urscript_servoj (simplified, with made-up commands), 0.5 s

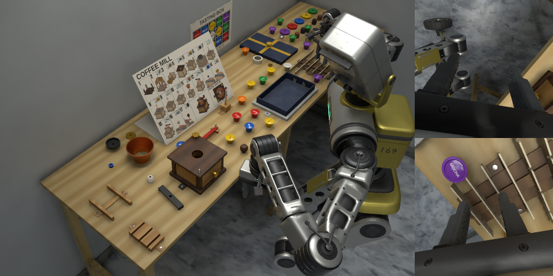R joints 98 134 -94 94 -95 92 -80, 71 -650 90, 0 0 -100, 64 -77 0, 39. L joints 83 72 -65 134 -78 105 138, 301 260 183, 0 0 -100, 97 -26 0, 63. Torso joints 325. Base. Camera 325 1004 1140, 12 -70 -70, -99 -16 0
right: servoj([1.7174, 2.3302, -1.6447, 1.6357, -1.6644, 1.6090, -1.3914])
right: rq_move(165)
left: servoj([1.4501, 1.2571, -1.1261, 2.3454, -1.3633, 1.8274, 2.4151])
left: rq_move(108)
set_torso([0.325])
set_base([0.000, 0.000, 0.0000])

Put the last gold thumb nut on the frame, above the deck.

right: servoj([1.7445, 2.1861, -1.6922, 1.0312, -1.6669, 1.5349, -2.1586])
